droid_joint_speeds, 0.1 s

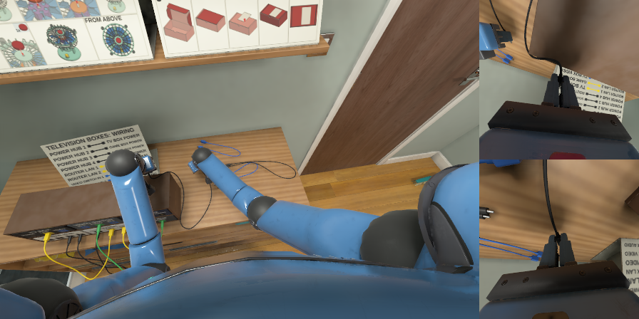R joints -33 27 58 -2 -60 5, 593 106 53, 38 21 -90, -48 88 0, 10. L joints 6 3 124 -4 -102 8, 503 275 228, 42 11 -90, -26 96 0, 9. Torso joints 742. Base. Camera 98 -11 873, 52 -9 -85, -17 -99 0

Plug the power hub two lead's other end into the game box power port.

[0.08, -0.38, 1.17, -0.07, -0.83, 0.12, 1.00, 0.01, -0.06, 0.05, 0.01, 0.02, -0.11, 1.00, 0.000, 0.000, 0.000, 0.00]
